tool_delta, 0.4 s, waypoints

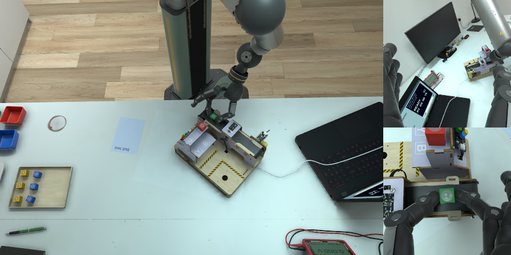R 40 892 491, -45 77 -45, -74 -3 67, 18, tips 0 -19 145, 23 77 145, 0 17 147, -23 86 142. L 484 478 633, -69 18 -70, -59 43 69, 126, tips 0 76 145, 23 -74 147, 0 -74 147, -23 -74 147. Camera 1030, -4 89 45, 100 4 0

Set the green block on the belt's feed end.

R499500501500500500519t500488500i500516492m500509500r500511492 L500500500500500500500
